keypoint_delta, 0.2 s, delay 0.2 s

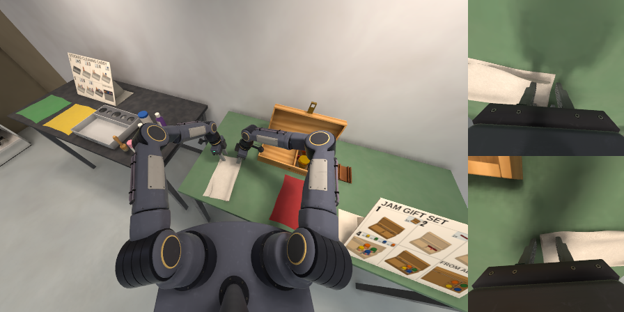R 31 773 517, -21 98 -1, -21 -5 -98, 39. L -57 772 535, 33 94 -12, 21 6 98, 38. Base. Head 0 55. Camera 788, 0 82 57, 100 0 0

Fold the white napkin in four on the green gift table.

R498505487492498462507502538 L498504487491498463507502538 B500500500
